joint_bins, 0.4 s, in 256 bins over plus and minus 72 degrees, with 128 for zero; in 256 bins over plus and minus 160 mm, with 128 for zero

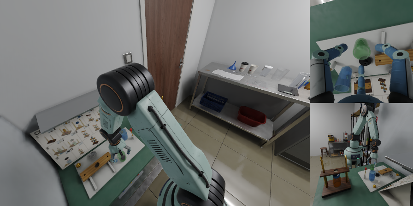R joints -16 32 119 -3 24 -37, 409 118 97, 1 0 -100, 57 82 1, 76, tips 0 -46 147, 40 23 146, -40 23 146. Torso joints 319. Base. Camera 32 154 781, 58 -51 -64, -66 -75 0

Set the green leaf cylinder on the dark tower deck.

128 133 127 127 123 129 108 128 131 128 126 127 128 130 127 128 128 128 128 128
